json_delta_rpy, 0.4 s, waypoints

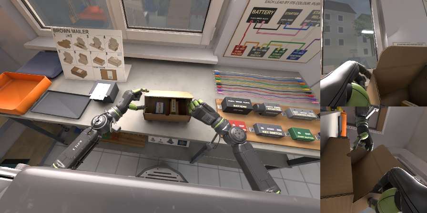R 444 -104 120, 90 34 -28, -15 83 53, 0, tips 14 40 123, 17 53 124, 6 45 63, -10 43 56, -22 42 51. L 444 110 126, 48 -75 -46, -66 4 -75, 38, tips 16 -11 124, 15 -82 125, 6 -45 62, -10 -42 56, -22 -42 51. Base. Head 6 56. Camera 91 7 592, 56 6 -83, 10 -100 0

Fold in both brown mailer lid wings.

{"right": {"position": {"x": -4.0, "y": 3.9, "z": 3.1}, "rotation": {"roll": -0.2, "pitch": 0.9, "yaw": 1.9}, "thumb": {"thumb_x": 0.5, "thumb_y": -1.1, "thumb_z": 0.0}, "index": {"index_x": 0.0, "index_y": 1.8, "index_z": 0.2}, "middle": {"middle_x": 0.0, "middle_y": 0.0, "middle_z": -0.1}, "ring": {"ring_x": -0.5, "ring_y": -0.3, "ring_z": 0.3}, "little": {"little_x": 0.7, "little_y": -0.8, "little_z": 1.0}}, "left": {"position": {"x": -0.1, "y": 0.7, "z": -0.4}, "rotation": {"roll": 0.2, "pitch": 0.1, "yaw": -0.2}, "grip": 0.24, "thumb": {"thumb_x": -0.1, "thumb_y": -22.4, "thumb_z": -3.0}, "index": {"index_x": 2.3, "index_y": 23.5, "index_z": -3.2}, "middle": {"middle_x": 0.0, "middle_y": 0.7, "middle_z": 0.6}, "ring": {"ring_x": -0.3, "ring_y": -0.3, "ring_z": -0.4}, "little": {"little_x": 0.5, "little_y": 0.8, "little_z": 0.2}}, "base": {"forward": 0.0, "left": 0.1, "turn_left": 0.0}, "head": {"pan": 0.2, "tilt": 0.0}}
